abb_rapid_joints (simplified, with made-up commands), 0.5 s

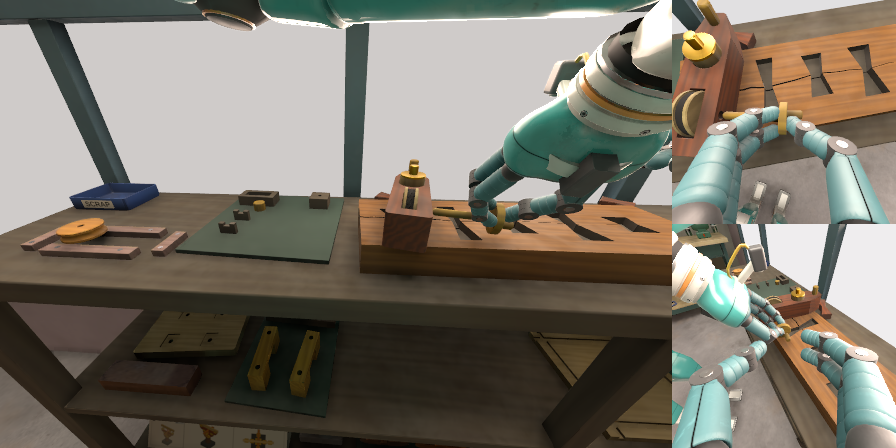R joints 52 23 5 85 86 -98 34, 526 -87 179, -1 90 -44, 100 1 0, 37, tips 0 -28 145, 12 26 146, -12 26 146. L joints 93 30 -79 104 -131 99 18, 509 24 102, 57 22 -79, 28 -96 -6, 4, tips 0 9 145, 12 -12 146, -12 -11 146. Torso joints 466. Base. Head 33 28. Camera 184 49 223, 74 48 -47, 54 -84 0
T_ROB_R: MoveAbsJ [52.3,23.0,5.1,84.7,86.1,-98.2,34.2], v10, fine, tool0;
T_ROB_R: g_MoveTo 37.4;
T_ROB_R: Set_thumb [0.0,-28.1,145.5];
T_ROB_R: Set_index [11.5,26.4,146.4];
T_ROB_R: Set_middle [-11.5,26.4,146.3];
T_ROB_L: MoveAbsJ [93.5,30.0,-79.3,104.0,-131.5,99.4,18.1], v10, fine, tool0;
T_ROB_L: g_MoveTo 3.8;
T_ROB_L: Set_thumb [0.0,9.1,145.0];
T_ROB_L: Set_index [11.5,-12.1,146.1];
T_ROB_L: Set_middle [-11.5,-11.4,146.2];
Set_torso [465.9];
Set_base [0.0,0.0,0.0];
Set_head [33.0,28.0];

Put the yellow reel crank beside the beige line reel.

T_ROB_R: g_MoveTo 37.3;
T_ROB_R: Set_thumb [0.0,-27.7,145.8];
T_ROB_R: Set_index [11.5,26.0,146.1];
T_ROB_R: Set_middle [-11.5,26.0,146.0];
T_ROB_L: MoveAbsJ [93.0,31.8,-79.4,106.3,-131.5,99.7,18.3], v30, fine, tool0;
T_ROB_L: g_MoveTo 0.0;
T_ROB_L: Set_thumb [0.0,-2.8,139.0];
T_ROB_L: Set_index [11.5,-2.8,142.5];
T_ROB_L: Set_middle [-11.5,-0.8,141.6];
Set_base [0.1,-0.1,0.0];
Set_head [32.9,28.0];
